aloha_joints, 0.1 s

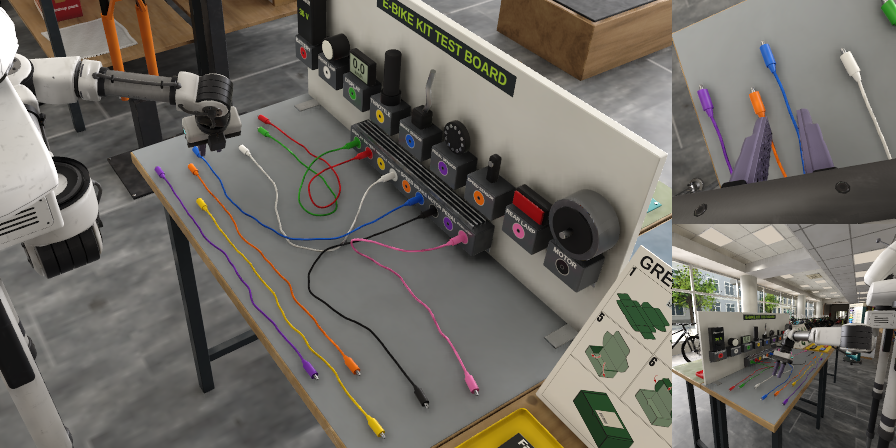R joints -90 103 92 123 -73 -93 -114, 616 300 82, 9 49 -87, 99 -16 1, 25. Torso joints 603. Base. Camera 141 -952 1036, 40 63 -67, 84 -54 0
[-1.569, 1.798, 1.601, 2.141, -1.272, -1.626, -1.990, 0.23, 0.603, 0.000, 0.000, 0.000]

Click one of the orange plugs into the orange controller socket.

[-1.609, 1.769, 1.648, 2.123, -1.238, -1.642, -2.050, 0.23, 0.603, 0.000, 0.000, 0.000]
